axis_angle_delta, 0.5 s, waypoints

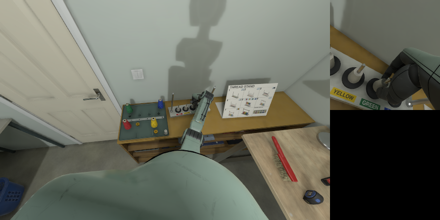R 793 49 74, -1 -2 -100, 88 47 -1, 11, tips 20 34 149, 22 74 150, 9 54 76, -13 52 67. Base. Head 24 54. Camera 97 30 865, 54 24 -81, 41 -91 0

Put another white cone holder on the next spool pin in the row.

position: 0.0 0.0 -0.9; rotation: 0.00 -0.97 -0.25 0.2; gripper: 0.0; thumb: 0.1 1.0 -0.3; index: 0.1 -1.1 -0.3; middle: 0.0 -0.1 0.1; ring: 0.0 0.0 0.0
base: 0.0 0.0 0.0
